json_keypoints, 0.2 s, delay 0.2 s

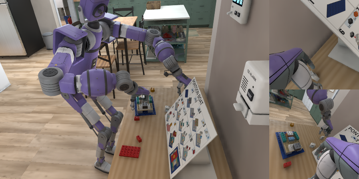R 456 -231 167, -7 4 -100, 49 87 0, 51, tips 15 2 124, 15 91 125, 6 44 74, -10 40 66. L 642 41 87, -1 0 -100, -100 7 1, 29, tips 15 -16 124, 15 -77 125, 7 -44 75, -10 -40 66. Base. Camera 789 -979 761, -37 77 -52, 92 39 -7
{"right": {"points": [464.6, -235.8, 286.2, 439.0, -261.7, 166.5, 473.6, -200.1, 166.6], "thumb": [14.7, 1.7, 123.8], "index": [14.8, 91.0, 125.2], "middle": [6.4, 43.7, 74.2], "ring": [-9.8, 40.0, 65.6]}, "left": {"points": [642.7, 40.9, 207.3, 617.5, 43.0, 87.5, 666.4, 39.6, 87.2], "thumb": [15.2, -16.4, 124.4], "index": [15.3, -77.2, 125.0], "middle": [6.5, -43.6, 74.6], "ring": [-10.0, -40.4, 66.4]}, "base": [0.0, 0.0, 0.000]}

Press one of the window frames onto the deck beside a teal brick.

{"right": {"points": [464.5, -235.7, 286.0, 438.6, -261.5, 166.4, 473.8, -200.1, 166.5], "index": [14.9, 90.9, 125.2], "middle": [6.4, 44.0, 74.0], "ring": [-9.8, 40.0, 65.7]}, "left": {"points": [678.4, 65.1, 211.2, 654.2, 59.9, 91.2, 702.0, 71.1, 91.1], "thumb": [15.3, -16.0, 124.4], "index": [15.3, -76.4, 125.2], "middle": [6.5, -43.6, 74.7], "ring": [-9.9, -40.4, 66.7]}, "base": [0.0, 0.1, 0.000]}
